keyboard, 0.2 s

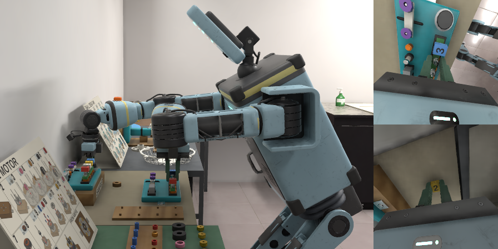R -372 482 1752, 0 100 0, 1 0 100, 19. L -42 439 1530, 0 100 0, 100 0 5, 20. Base. Camera 1297, 0 16 99, 100 -2 0

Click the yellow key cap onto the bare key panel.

R> d5 r6 s3 x19 L> r6
